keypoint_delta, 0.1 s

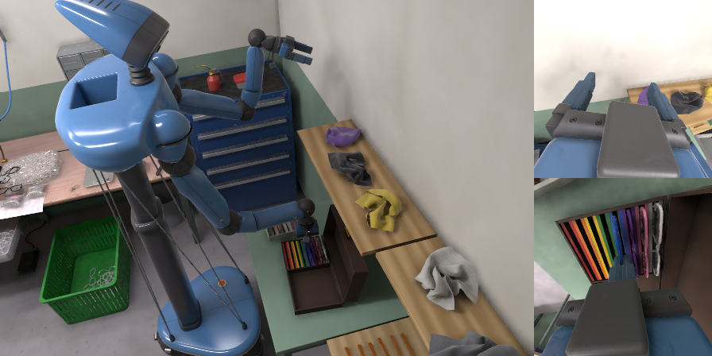R 46 1375 1122, 0 100 0, 99 0 12, 4. L 106 720 1572, 92 37 -9, -9 0 -100, 94. Base. Camera 1463, -6 66 75, 100 9 0

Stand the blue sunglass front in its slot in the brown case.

R500509500496500500505500501 L500500500 B500500500
